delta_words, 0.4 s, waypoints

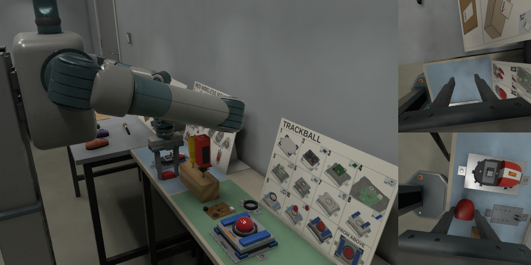R -142 643 1212, 0 100 0, 90 0 44, 59. L -179 585 1510, 0 100 0, 89 0 45, 60. Base. Camera 656, -1 36 93, 100 3 0

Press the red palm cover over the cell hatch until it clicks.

R left 2 up 72 away 20 ccw 26 close 8 L right 0 B500500500
